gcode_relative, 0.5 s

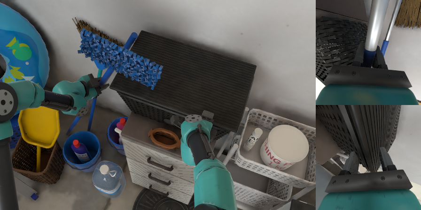R 690 -93 235, 83 11 -54, 54 7 84, 55. L 695 382 122, 83 -27 -49, 48 81 35, 23. Camera 182 -174 1227, 43 23 -87, 50 -87 1

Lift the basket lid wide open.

T1 G91 G1 X0.0 Y0.1 Z0.0
T2 G91 G1 X-44.8 Y42.5 Z17.0 A-2.6 B-2.4 C-0.8 S0.1
